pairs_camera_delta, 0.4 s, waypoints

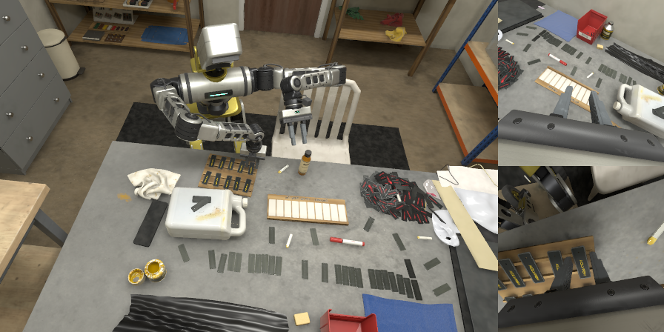R 14 -4 1393, -5 63 78, 99 15 -5, 33. L 185 -91 1122, 16 98 9, -97 17 -18, 32. Base. Camera 1848, 4 -59 -81

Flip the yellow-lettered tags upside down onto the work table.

R: position x=+0 y=-2 z=-2 grip=-33 | base forward=+0 left=+0 turn_left=+0.0
